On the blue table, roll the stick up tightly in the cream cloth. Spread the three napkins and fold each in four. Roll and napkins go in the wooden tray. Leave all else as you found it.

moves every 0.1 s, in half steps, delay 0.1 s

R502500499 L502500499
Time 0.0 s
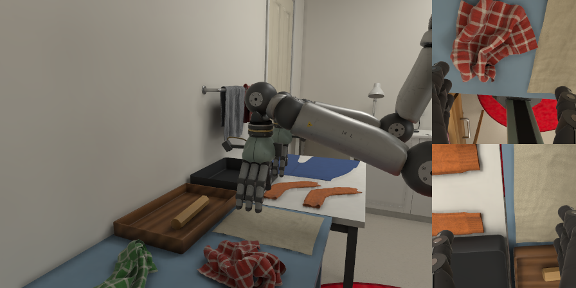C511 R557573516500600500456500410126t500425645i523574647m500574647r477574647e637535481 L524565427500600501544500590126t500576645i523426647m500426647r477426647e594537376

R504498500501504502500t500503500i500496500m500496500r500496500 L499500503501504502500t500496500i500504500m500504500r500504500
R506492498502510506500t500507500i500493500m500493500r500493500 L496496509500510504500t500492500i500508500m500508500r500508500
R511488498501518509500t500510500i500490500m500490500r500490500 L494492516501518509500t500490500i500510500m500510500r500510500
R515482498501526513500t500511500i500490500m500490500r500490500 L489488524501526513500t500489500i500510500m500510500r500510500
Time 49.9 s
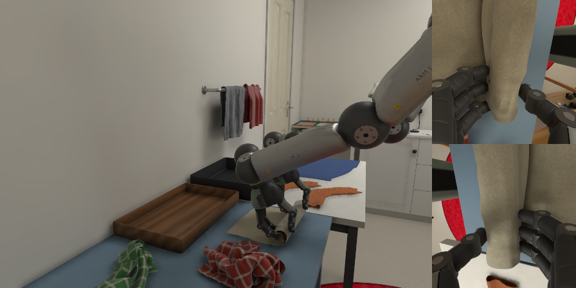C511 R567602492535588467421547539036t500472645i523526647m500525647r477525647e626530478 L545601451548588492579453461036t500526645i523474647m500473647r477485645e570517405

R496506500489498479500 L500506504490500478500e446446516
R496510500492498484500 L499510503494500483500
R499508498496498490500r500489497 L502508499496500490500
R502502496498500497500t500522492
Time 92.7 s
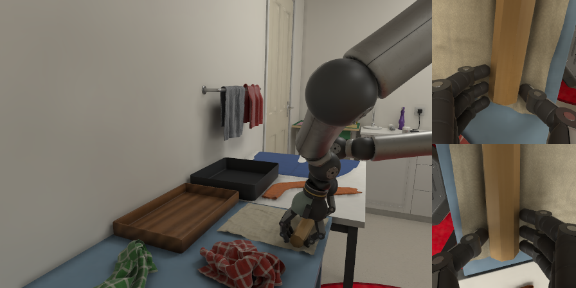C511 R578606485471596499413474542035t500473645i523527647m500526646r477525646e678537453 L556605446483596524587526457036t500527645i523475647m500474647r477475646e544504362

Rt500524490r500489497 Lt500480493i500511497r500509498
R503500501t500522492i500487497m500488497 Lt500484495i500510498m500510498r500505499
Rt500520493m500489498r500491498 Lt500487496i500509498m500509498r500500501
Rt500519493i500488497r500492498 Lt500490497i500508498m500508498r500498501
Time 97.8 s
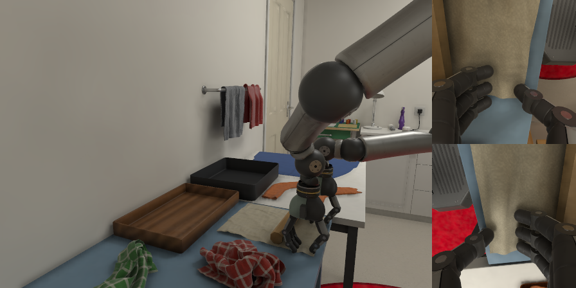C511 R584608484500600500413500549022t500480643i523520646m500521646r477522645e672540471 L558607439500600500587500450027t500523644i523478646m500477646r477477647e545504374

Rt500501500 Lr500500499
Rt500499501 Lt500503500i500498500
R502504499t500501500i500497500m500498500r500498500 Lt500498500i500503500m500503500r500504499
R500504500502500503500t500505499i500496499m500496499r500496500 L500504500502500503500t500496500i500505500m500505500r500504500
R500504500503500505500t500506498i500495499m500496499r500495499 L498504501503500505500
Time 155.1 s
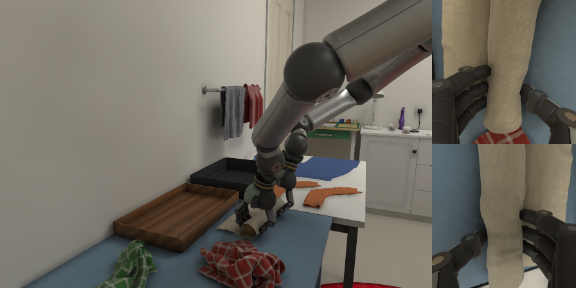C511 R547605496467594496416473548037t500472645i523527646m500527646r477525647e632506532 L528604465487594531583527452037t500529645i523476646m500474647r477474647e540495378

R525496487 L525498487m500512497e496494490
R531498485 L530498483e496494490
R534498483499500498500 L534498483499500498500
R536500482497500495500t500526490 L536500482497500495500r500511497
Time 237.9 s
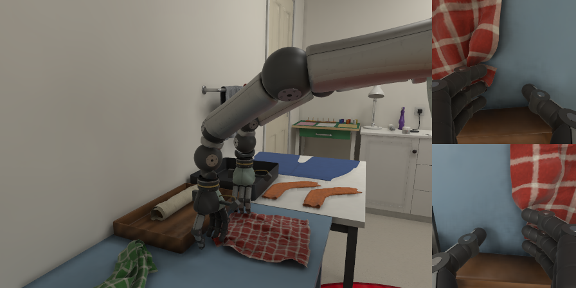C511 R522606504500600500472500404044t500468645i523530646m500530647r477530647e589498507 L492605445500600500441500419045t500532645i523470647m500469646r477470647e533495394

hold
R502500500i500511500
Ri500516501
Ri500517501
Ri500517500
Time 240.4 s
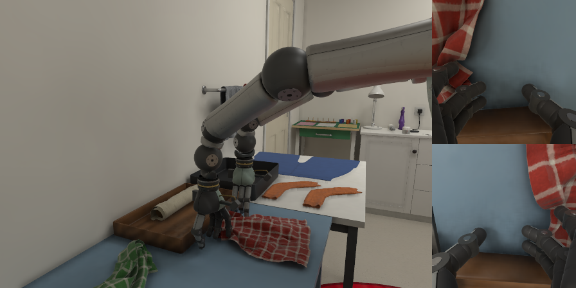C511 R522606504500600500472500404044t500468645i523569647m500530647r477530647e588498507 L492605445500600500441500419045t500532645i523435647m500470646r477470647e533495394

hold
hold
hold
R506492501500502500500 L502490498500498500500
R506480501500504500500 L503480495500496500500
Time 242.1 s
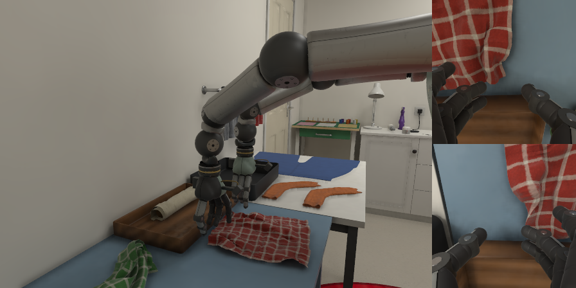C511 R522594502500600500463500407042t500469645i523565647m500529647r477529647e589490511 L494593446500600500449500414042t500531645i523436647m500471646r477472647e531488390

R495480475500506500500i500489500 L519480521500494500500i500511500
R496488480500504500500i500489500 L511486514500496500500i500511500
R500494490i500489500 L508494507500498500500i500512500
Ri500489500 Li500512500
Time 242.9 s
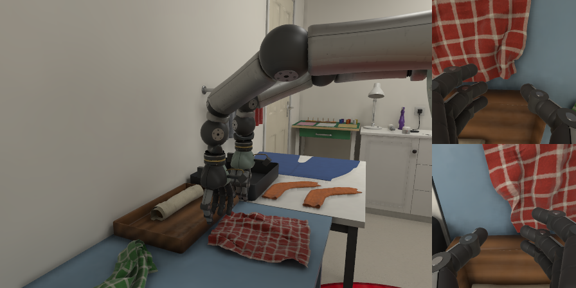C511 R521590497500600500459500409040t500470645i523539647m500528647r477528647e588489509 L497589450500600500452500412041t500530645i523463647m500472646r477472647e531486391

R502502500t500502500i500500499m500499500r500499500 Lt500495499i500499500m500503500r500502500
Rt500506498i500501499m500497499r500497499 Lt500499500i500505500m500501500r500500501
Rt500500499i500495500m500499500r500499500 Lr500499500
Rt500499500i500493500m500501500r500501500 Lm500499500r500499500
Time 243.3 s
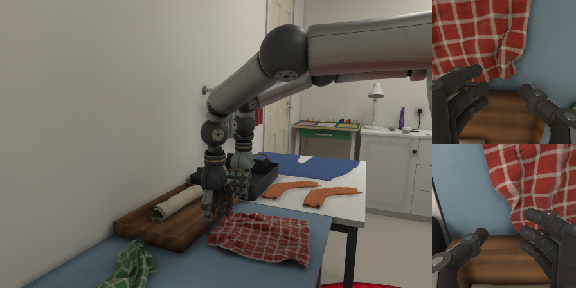C511 R520590497500600500459500409037t500472645i523535646m500527646r477527646e588489508 L497589450500600500452500412037t500528645i523467647m500473646r477473647e531486391

Rm500501500
Rm500501500r500501500 Lt500501500i500502500
hold
R504498499e497496497 L502498500e502496508
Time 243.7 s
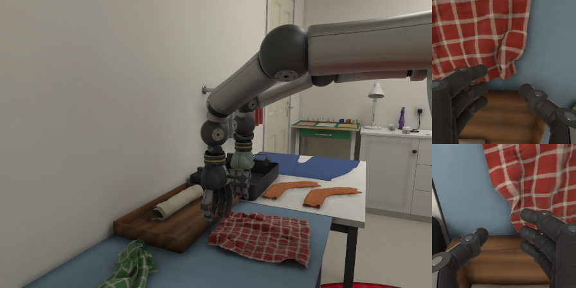C511 R520590497500600500459500409039t500471645i523528647m500528646r477528646e588489508 L497589450500600500452500412039t500529645i523471647m500472646r477472647e531486391

Re500498498 Le502500508
Re500506498 Le500506502
R502498502e500510500 Le500510502
Re500514500 Le500514502
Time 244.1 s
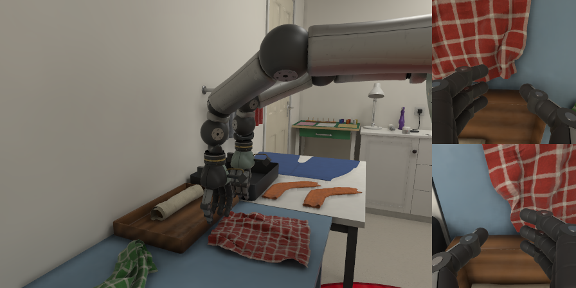C511 R521590497500600500459500409039t500471645i523528647m500528646r477528646e588490510 L497589450500600500452500412039t500529645i523472647m500472646r477472647e531487390

Re500514500 Le500514500
Re500516500 Le500516500
R504502499e500516500 Le502518500
Re500514498 Le502516502
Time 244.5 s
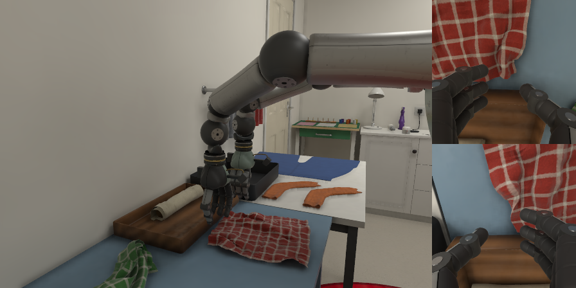C511 R520589497500600500459500409039t500471645i523528647m500528646r477528646e589493511 L497589449500600500452500412039t500529645i523472647m500472646r477472647e531490389

Re500516498 Le503514503
Re499514496 Le503512503
R502502500 L504502499
Re497508495 Le501510506
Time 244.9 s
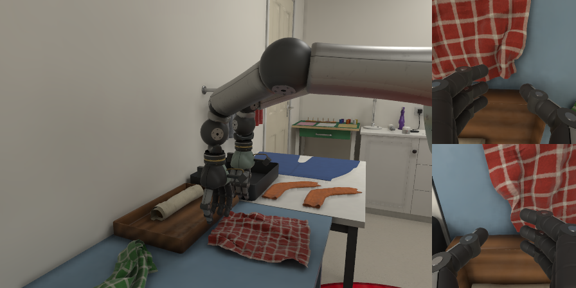C511 R520589497500600500459500409039t500471645i523528647m500528646r477528646e590495512 L497589450500600500452500412039t500529645i523472647m500472646r477472647e531493388

R504502499e497506497 L502502500e503508505
hold
hold
hold
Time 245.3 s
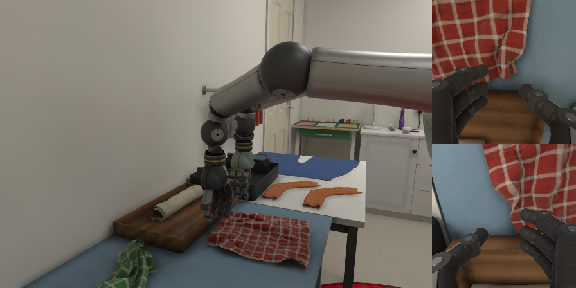C511 R520589497500600500459500409039t500471645i523528647m500528646r477528646e590496512 L497589449500600500452500412039t500529645i523472647m500472646r477472647e531494388

hold
R493526497505506497500 L499528506500496500500
R487548495511510496500 L499552515500492500500
R488558490513506495500 L501562512500494500500
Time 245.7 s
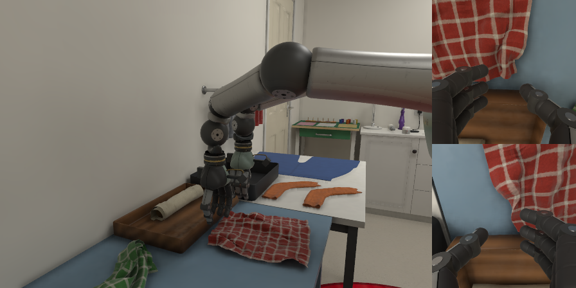C511 R519593497502600503457503410039t500471645i523528647m500528646r477528646e587500505 L497592451500600500454500411039t500529645i523472647m500472646r477472647e531498390

R494552491511502496500 L503554505
R500542492509500496500 L505544503
R501532494 L505534503
R503524495 L504526501
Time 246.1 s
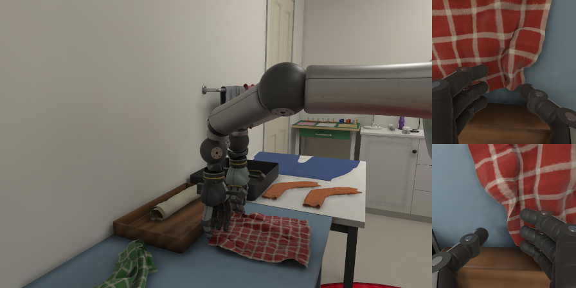C511 R517603495505599510455512411039t500471645i523528647m500528646r477528646e583508495 L496603452500600500456500410039t500529645i523472647m500472646r477472647e532504393

R504518499 L502518500
R504514499 L504514499
R503510497 L504512499
hold
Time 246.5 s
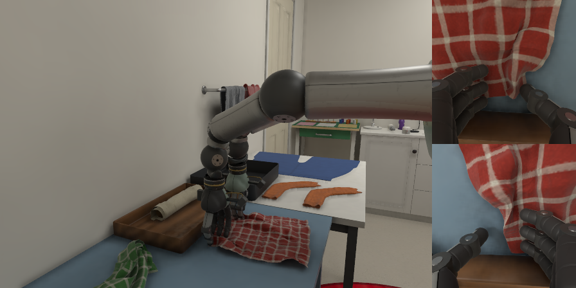C511 R517607495505599510456512411039t500471645i523528647m500528646r477528646e583510494 L497607452500600500456500410039t500529645i523472647m500472646r477472647e532506394

R504504499
Rr500501501 L502504500
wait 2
Rr500502501
Le503512503
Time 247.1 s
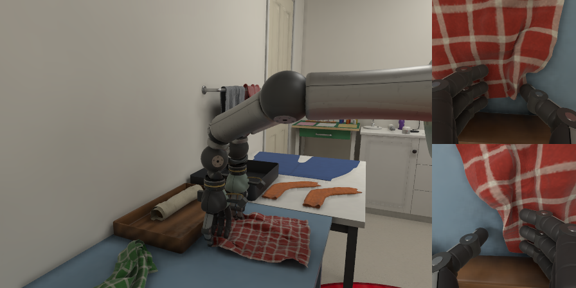C511 R517607495505599510456511411039t500471645i523528646m500527646r477527646e583510493 L497607452500600500456500410039t500529645i523472647m500472646r477472647e532506394

Rr500503501 Lt500501500i500499500e502520502
R503504497m500501501 L502504498t500505500i500495500m500496500r500496500
R501504494r500503501 L501504496t500510500i500491500m500492500r500491500
R499504488 L501504494t500509500i500489500m500492500r500489500
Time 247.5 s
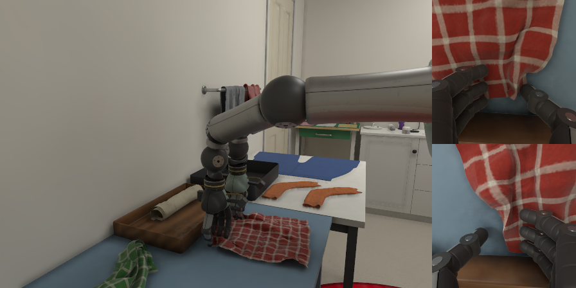C511 R517607494505599510455511411039t500471645i523528646m500528647r477527646e582510492 L497607452500600500456500410042t500531645i523471647m500471646r477471646e532508393

R499504484r500504501 L501504494t500505500i500490500m500493500r500490500
R498506482m500502500 L501504496i500492500m500495500r500492500
R496506482 L501504496m500496500
R498506480 L501500496
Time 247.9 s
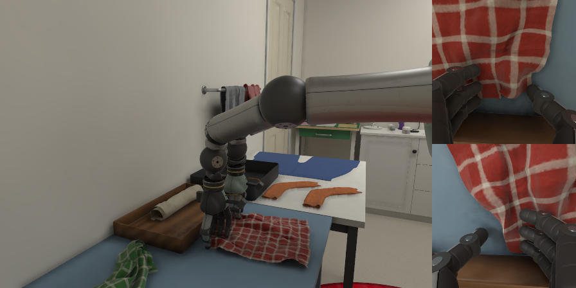C511 R515607491505599511455512411038t500471645i523528646m500527647r477527646e582512487 L496607451500600501456501410056t500537645i523461646m500464646r477461646e532508392

R498504480m500503500r500505501e495514456 L501496496i500496500m500498500r500496500
R498504480e497514456 L498484490t500496499i500502500m500502500r500502500
R497506478e495512458 L492472483t500501500i500500501m500500501r500500501
R499506478r500505501e498512462 L488470472t500501500i500504500m500502500r500504500
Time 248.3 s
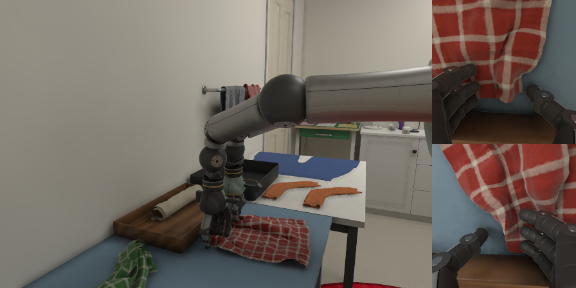C511 R513607488505599510455511411040t500471645i523527646m500528646r477527646e581513479 L495605449500600500456500410056t500536645i523459646m500462646r477459646e531506389

R500504480m500502501e497510466 L486474462t500497500i500501500r500501500
R501504484r500506501e500510471 L483484461t500492499i500504500m500504500r500504500
R501504485e501508477 L485494466t500501500i500502500m500501500r500502500
R504506491m500501501e501506485 L492500479i500503500r500503500
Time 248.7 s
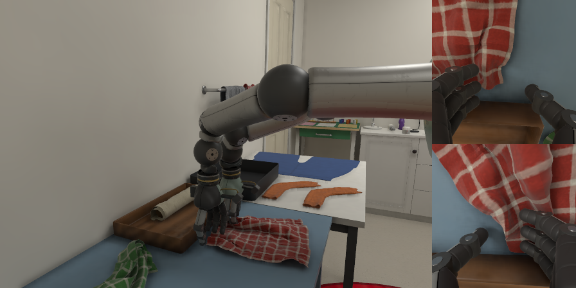C511 R511607484505599511455512411040t500471645i523527646m500529647r477528646e581515474 L491600441500600500456500410051t500533645i523462647m500465646r477462647e529503382

Rr500504502e498504492
hold
hold
R510506500
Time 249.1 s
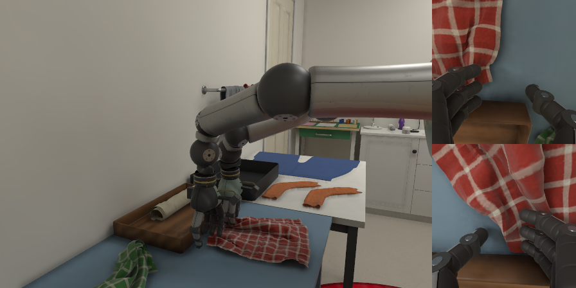C511 R510607483505599510455511411039t500471645i523527646m500528647r477528647e581515473 L491600440500600500456500410055t500537645i523464647m500464646r477464647e529503382

L502502500
hold
Rr500504501 L502502500
Rm500502500
hold
L502502502
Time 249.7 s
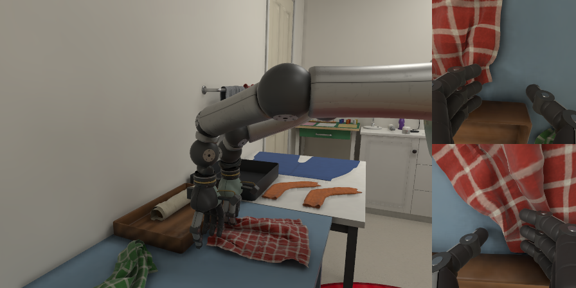C511 R510607483504599511455511411040t500471645i523527646m500529647r477528647e581514474 L490600440500600500456500410055t500537645i523464647m500464646r477464647e529504382

Rm500501500
L504504499497500503500
L507510492489500506500
L508518490485500507500
Rm500501500 L505522493
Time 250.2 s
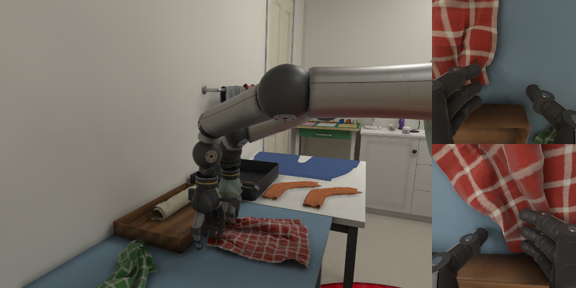C511 R510607483504599511455511411040t500471645i523527646m500528647r477528647e581514474 L491602438497600494456493411055t500537645i523464647m500464646r477464647e530504385

Rr500504500 L503522495496500501500
R513506501502500498500e500496502 L501520496
R515506505e501488512 L502514498
R519506510e500490518 L502510500
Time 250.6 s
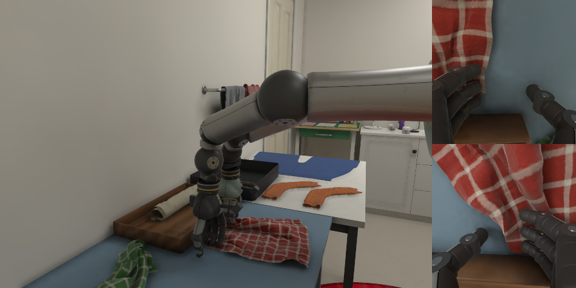C511 R511607483505599511456512411040t500471645i523528646m500529647r477530646e581513475 L491606437496600492456491411055t500537645i523464647m500464646r477464647e530506386

R520506516r500502501 L502506502
R523508524498500498500m500499500r500500501
R524508526496500501500
R524506528r500498501
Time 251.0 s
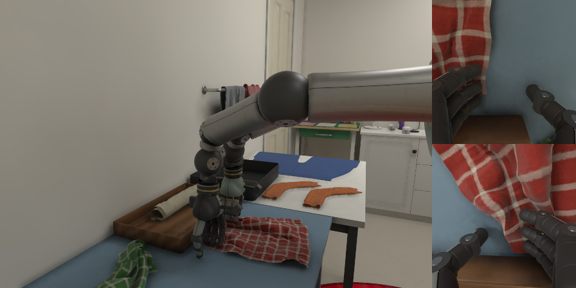C511 R513607487503600509455510411040t500471645i523528646m500529647r477531647e581509486 L491607437497600493456492411055t500537645i523464646m500465646r477464647e530507386

R524506528 Lm500499500
R522506528r500498501 Lm500498501
R522506528r500498501
R522506526m500499500r500498501
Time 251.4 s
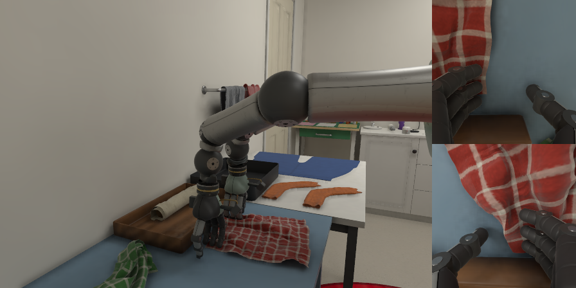C511 R517607492503600509456510411040t500471645i523528646m500528647r477530647e583506495 L491607438497600493456492411055t500537645i523464646m500465646r477464646e530507386

R519506523 Li500499501
R517506521r500498500
R516506519 Lm500497501
R513506514
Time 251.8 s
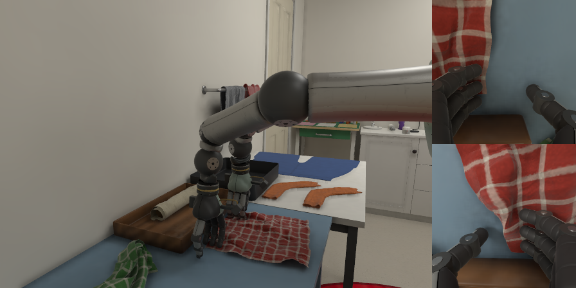C511 R520607496503600509455510411039t500471645i523528646m500528647r477528647e585505500 L491607437497600493456492411055t500537645i523464647m500465647r477464646e530507386

R510506508502500498500
Lm500497500
R505506503
Rm500501500
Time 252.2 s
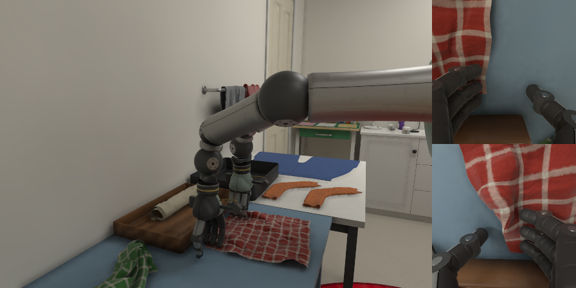C511 R520607497504600509456510411039t500471645i523528646m500528646r477527647e585504501 L491606437497600493456492411056t500537645i523464647m500464647r477464646e530507386

Rr500501500
R505502503
R504494501505502497500
R506484499507508496500 Li500498500
R508474490503518497500
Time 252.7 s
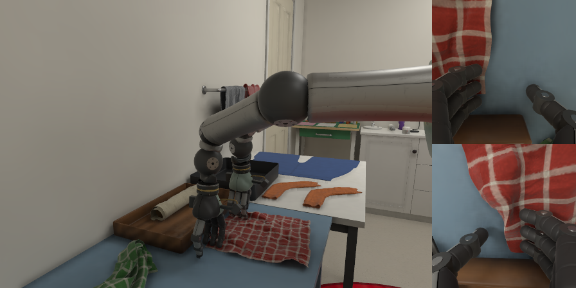C511 R521605497506599512453513413040t500471645i523528646m500528646r477528646e584504499 L491607438497600493456492411056t500537645i523465647m500464646r477464646e530507386

R511472485500528498500
R513482483498534500500
R515494483497536503500
R515506483495534505500 Lm500499500
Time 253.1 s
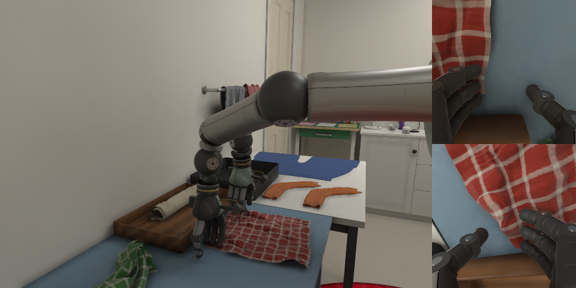C511 R523601494508599509434512426040t500471645i523528646m500528646r477528646e585502500 L491607438497600493456492411057t500537645i523464646m500463646r477464646e530507386

R513514485495530505500
R510520490493520506500 Lm500500501
R505522495493510508500
R504520499495504505500
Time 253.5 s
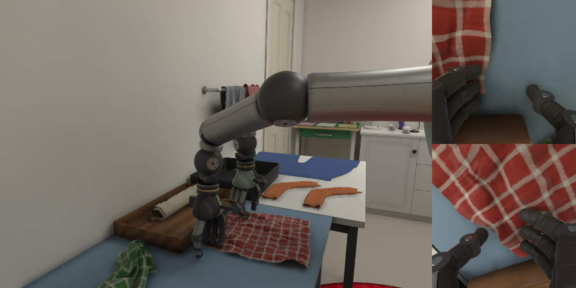C511 R524605491504600504422506437040t500471645i523528646m500528646r477528646e587505507 L491607438497600493456492411056t500537645i523464646m500463647r477464646e530507386

R504518499497502505500
R504516499497500505500
R502512502
R502508502497500503500
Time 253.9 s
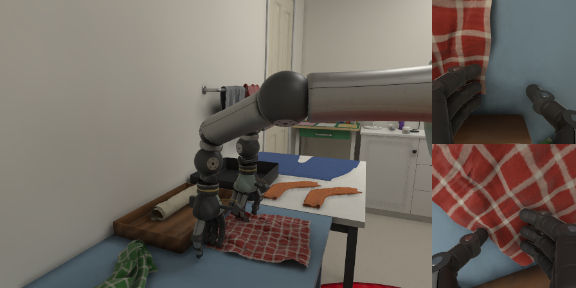C511 R524608491502600501422502438040t500471645i523527646m500528646r477528646e588507509 L491606438497600493456492411056t500537645i523464647m500464647r477464646e530507386

R502508502497500503500
R502508502498500502500m500500501
hold
Ri500501501
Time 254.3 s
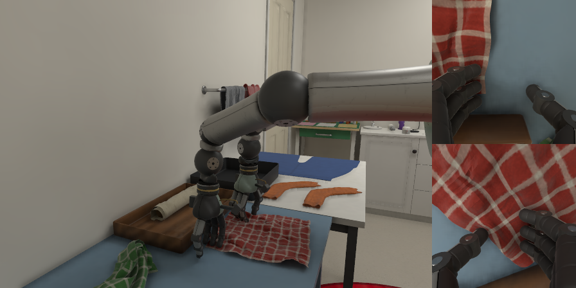C511 R524608491499600500422499438039t500471645i523527646m500527646r477528646e589507512 L491606438496600493456492411056t500537645i523464647m500464647r477464646e530507386

hold
Rt500497500i500504500m500503500r500503500
R505506503t500494500i500509500m500508500r500506500
R507508503i500510500m500509500r500506500
R507506503t500495500i500509500m500509500r500506500
R507506503t500496500i500507501m500507501 Lm500500499
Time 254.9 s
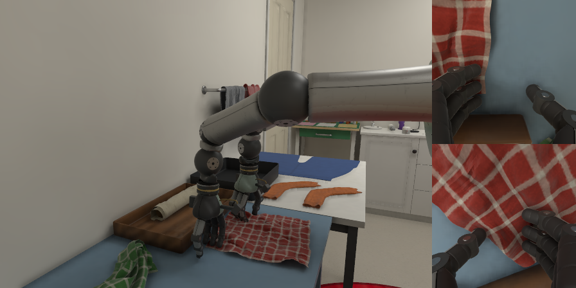C511 R525608492499600500422499438048t500467645i523533646m500533646r477532646e590507512 L491606438496600493456492411056t500537645i523464647m500464647r477464646e530507386

R507506503r500504501 Li500500501m500500499
Ri500504501 Lm500500499
Rt500499500r500501500 Lm500500501
Ri500504500m500503500
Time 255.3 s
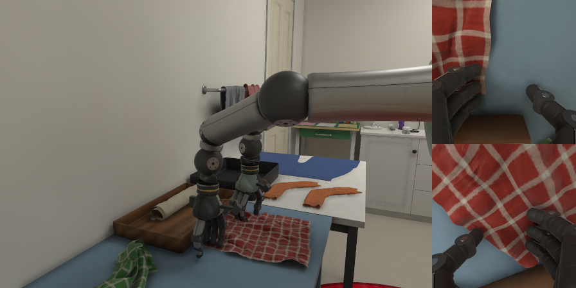C511 R525608492499600500422499438055t500464645i523537647m500537647r477535647e590507513 L491606438497600493456492411056t500537645i523464647m500464646r477464646e530507386

Rt500504500i500499500m500499500r500498500
Rt500507499i500496500m500496500r500496500
R504504499t500511498i500493499m500494499r500494499 Li500499500
R504496501m500494499r500494499
R503486503502496500500i500495500
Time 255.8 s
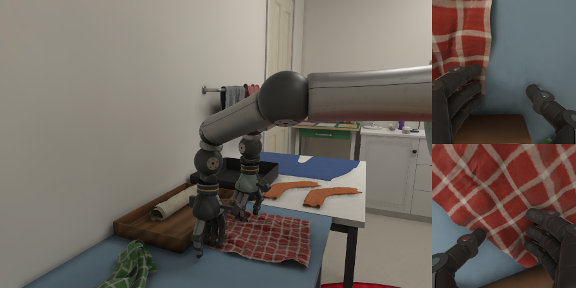C511 R526608492500600500422499438045t500471644i523533646m500533646r477531646e590507513 L491606438497600493456492411056t500537645i523464647m500464647r477464646e530507386

R501472504500482500500t500502500m500497500 Lm500500499
R499468506500468500500t500492502i500501501m500501501r500503501
R496474511500464500500t500490502i500504501m500504501r500505501
R498484509500474498500i500504500m500504501r500505501
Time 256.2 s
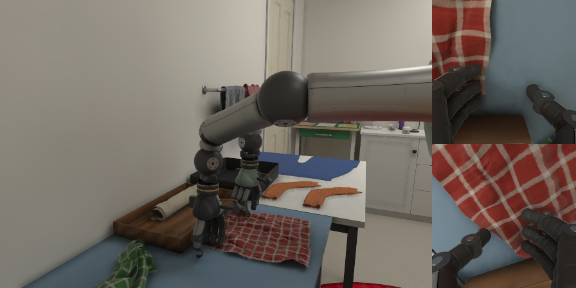C511 R525602493499600500433500426041t500472644i523531647m500531646r477530646e591502514 L491607438497600493456492411055t500537645i523464647m500464646r477464646e530507386

Re494486491
R502502500500498500500 Lm500500501
Li500500501
Li500501500
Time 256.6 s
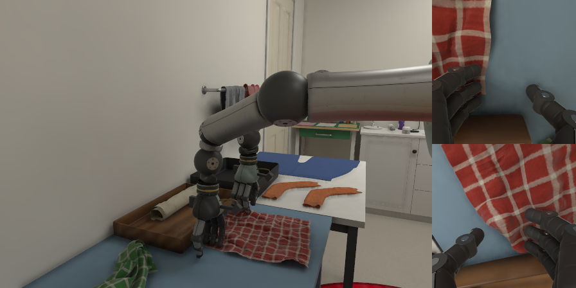C511 R525600494500600500440500420051t500465645i523534646m500534647r477533647e590500513 L491607438497600493456492411056t500537645i523464646m500464646r477464646e530506386

L502500500500500500500
hold
R502500500
hold
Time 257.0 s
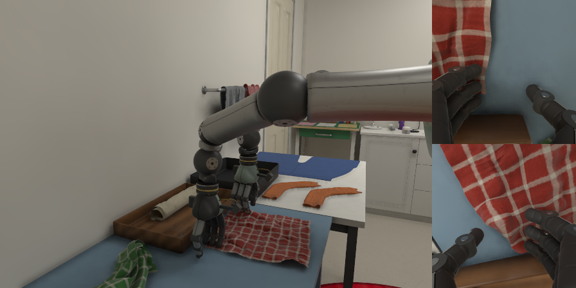C511 R524601494500600500439500420051t500465645i523534646m500534647r477533647e590500513 L491606438497600493456492411055t500537645i523464646m500464647r477464646e530506386

hold
R498504502500484500500t500502500i500499500m500498500r500498500
R495510503500470500500t500505500i500495500m500495500r500495500
R492516502500466500500
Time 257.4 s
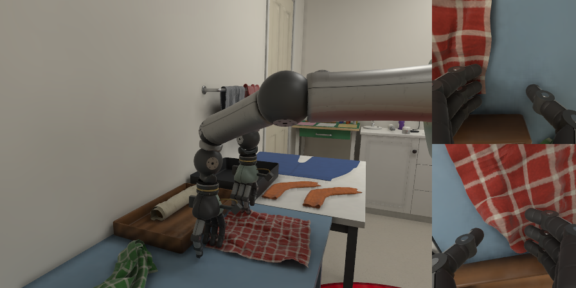C511 R524601495500600500449500414049t500466645i523533646m500533647r477532647e590500512 L491606438497600493456492411055t500537645i523464646m500464647r477464646e530506386

R492520502500468502500t500505500i500495500m500495500r500495500
R494522501500478502500t500501500i500499500m500499500r500499500
R496522499500488500500t500507498i500497499m500496499r500496499
R500518500500494500500t500502500i500499500m500498500r500499500
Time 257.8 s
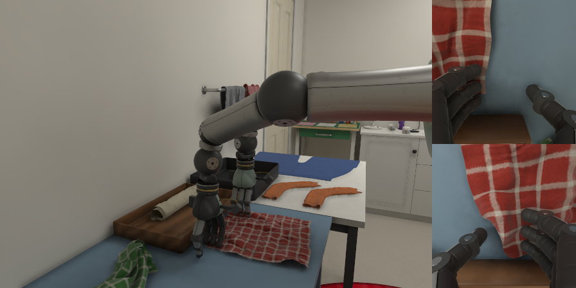C511 R522606495500600500464500407041t500470645i523529646m500529647r477528647e588502509 L491606438497600493456492411055t500537645i523464646m500464647r477464646e530506386

R502514500t500504500i500498500r500498500
R502508502t500508498i500496499m500495499r500496499
R502504500t500499500i500499500m500500499r500500501
R502502500m500501500r500501500
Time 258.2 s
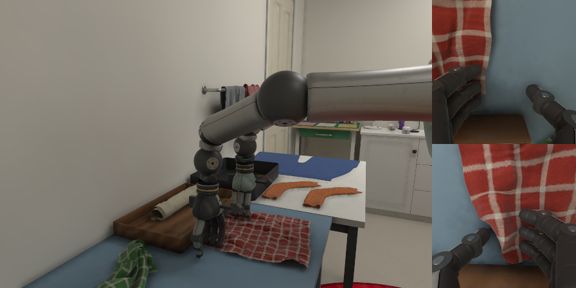C511 R521608495500600500465500406031t500476644i523526646m500525646r477525646e588504509 L491606438497600493456492411055t500537645i523464646m500464647r477464646e530506386

Ri500501501
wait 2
Rt500501500i500499500m500499500r500498500 Lm500500499
Rt500504500i500495500m500495500r500495500
hold
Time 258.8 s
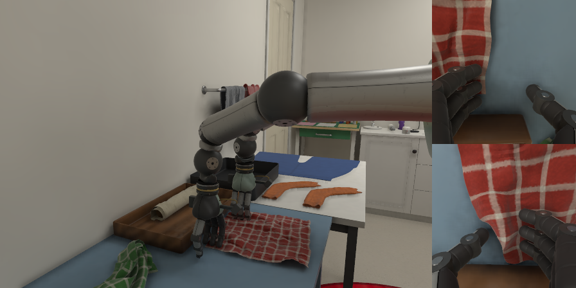C511 R521608495500600500465500406036t500473644i523526647m500526646r477525646e588504509 L491606438497600493456492411055t500537645i523464646m500464646r477464646e530506386

Rt500504500i500495500m500495500r500495500
Rt500504500i500495500m500495500r500495500
Rt500504500i500495500m500495500r500495500 Lm500500501
Rt500504500i500495500m500495500r500495500
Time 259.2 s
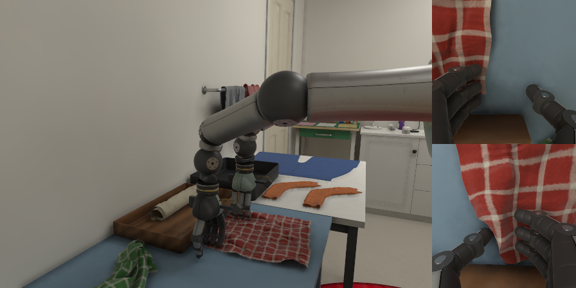C511 R521608495500600500465500406025t500477644i523520647m500520646r477520646e588504509 L491606438497600493456492411055t500537645i523464646m500464646r477464646e530506386

Rt500504500i500495500m500495500r500495500
Rt500504500i500495500m500495500r500495500
Rt500504500i500495500m500495500r500495500
Rt500504500i500495500m500495500r500495500
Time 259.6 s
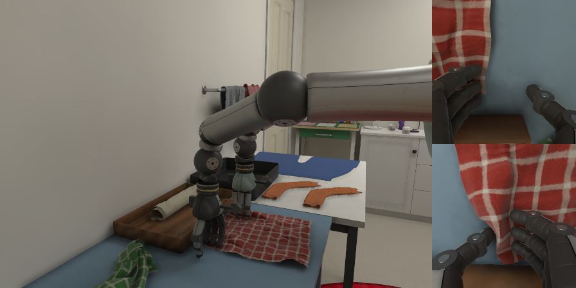C511 R521608495500600500465500406015t500481644i523515647m500514647r477514647e588504509 L491606438497600493456492411055t500537645i523464646m500464647r477464646e530506386

Rt500504501i500495500m500495500r500495500
Rt500504501i500495500m500495500r500495500
Rt500504500i500495500m500495500r500495500
Rt500505500i500495500m500495500r500495500
